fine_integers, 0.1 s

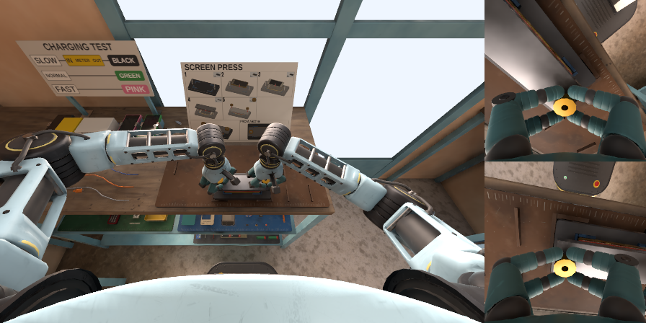R 406 -78 42, 0 0 -100, -17 99 0, 3, tips 19 -10 108, 19 9 108, -19 10 108, -19 -9 108. L 406 78 40, 1 0 -100, -75 66 0, 4, tips 19 11 108, 19 -9 108, -19 -9 108, -19 10 108. Base. Head 0 56. Camera 125 0 593, 56 0 -83, 0 -100 0
40575,-7825,4158,2689,-31297,-16,318,1857,-1024,10830,1857,914,10811,-1857,986,10798,-1857,-866,10767,40613,7816,3982,-12842,28605,-13,360,1858,1070,10842,1857,-911,10781,-1857,-941,10819,-1857,953,10847,0,0,0,2,9775

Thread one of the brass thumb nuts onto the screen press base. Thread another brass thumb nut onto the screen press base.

40543,-7810,4143,12250,-28911,-22,1542,1857,-1540,10907,1857,1538,10921,-1857,1550,10941,-1857,-1655,10929,40673,7868,3979,-21020,23277,26,1622,1858,1588,10976,1857,-1701,10933,-1857,-1565,10961,-1857,1559,10957,-9,0,1,13,9774
